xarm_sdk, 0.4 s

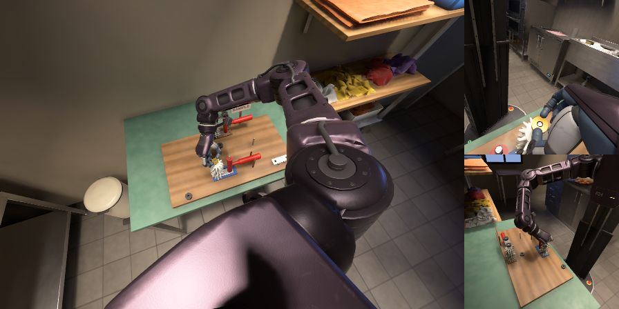R 348 -165 154, -44 -11 -89, -25 97 0, 10, tips 14 22 90, 15 53 92, 5 37 56, -8 35 51, -18 34 45. Base. Head -39 62. Camera 101 -44 710, 37 -30 -88, -64 -77 0
arm.set_servo_cartesian([348.2, -165.1, 154.0, 179.7, -27.2, -165.3])
arm.set_gripper_position(106)
arm.move_thumb(14.4, 22.2, 90.3)
arm.move_index(14.7, 52.8, 92.0)
arm.move_middle(5.3, 37.0, 56.2)
arm.move_ring(-8.4, 35.0, 50.5)
arm.move_little(-18.2, 33.6, 45.4)
base.move(0.0, 0.0, 0.0)
head.move(-39.4, 61.6)

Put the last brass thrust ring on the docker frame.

arm.set_servo_cartesian([348.5, -164.7, 148.2, 179.7, -27.1, -165.3])
arm.set_gripper_position(79)
arm.move_thumb(14.1, 23.4, 89.3)
arm.move_index(15.8, 49.5, 90.3)
arm.move_middle(5.4, 37.0, 55.7)
arm.move_ring(-8.6, 34.8, 50.2)
arm.move_little(-17.5, 33.9, 44.9)
base.move(0.0, 0.1, 0.0)
